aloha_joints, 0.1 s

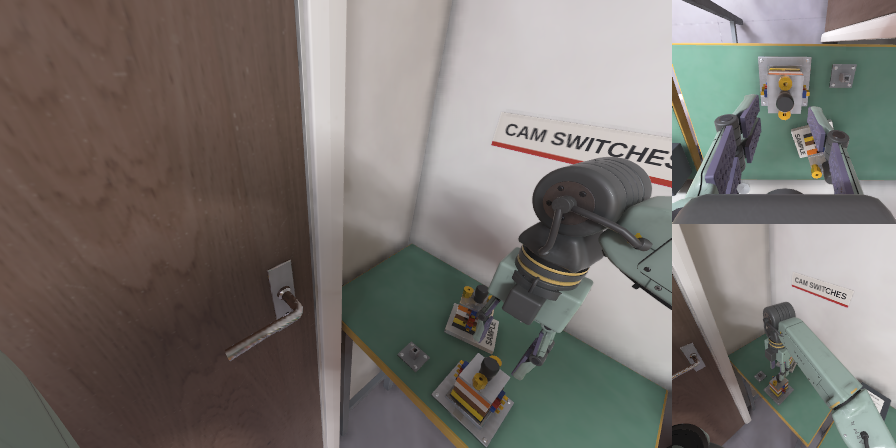R joints 72 108 -63 124 -60 101 76, 565 -28 178, 0 0 -100, 30 95 0, 50. Torso joints 617. Base. Camera 231 48 547, 70 46 -55, 54 -84 0
[1.265, 1.878, -1.103, 2.168, -1.042, 1.756, 1.332, 0.42, 0.617, 0.000, 0.000, 0.000]

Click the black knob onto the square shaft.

[1.290, 1.922, -1.007, 2.151, -0.948, 1.805, 1.343, 0.59, 0.617, 0.000, 0.000, 0.000]
